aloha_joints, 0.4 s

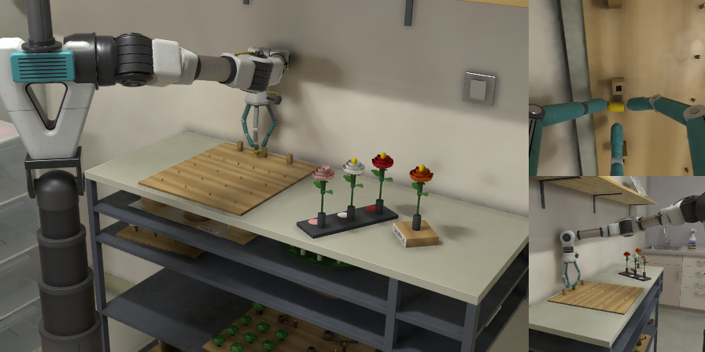R joints 61 61 -60 46 -103 83 59, 561 -607 46, 0 0 -100, -22 98 0, 29, tips 0 -21 199, 18 10 199, -18 10 199. Torso joints 442. Base. Camera -1778 -198 927, 91 -17 -39, -18 -98 1
[1.060, 1.066, -1.041, 0.802, -1.795, 1.448, 1.036, 0.16, 0.000, -0.021, 0.199, 0.018, 0.010, 0.199, -0.018, 0.010, 0.199, 0.442, 0.000, 0.000, 0.000]

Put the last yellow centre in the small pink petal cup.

[1.043, 1.056, -1.042, 0.786, -1.791, 1.427, 1.028, 0.16, 0.000, -0.021, 0.199, 0.018, 0.010, 0.199, -0.018, 0.010, 0.199, 0.442, 0.000, 0.000, 0.000]
